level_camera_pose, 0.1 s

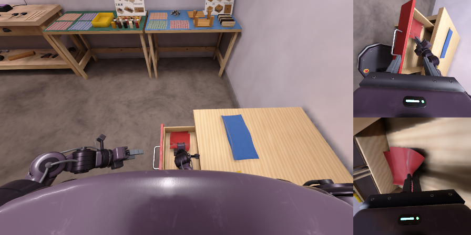R 27 791 252, -2 81 59, 3 59 -81, 4. L -191 570 146, 60 74 29, 73 -66 16, 60. Base. Head 0 58. Camera 1499, 0 85 53, 100 0 0
R507698313498581559503559419004 L452642287560574529573434516060 B500500500 E500500

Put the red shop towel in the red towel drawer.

R507700309498580560503560420005
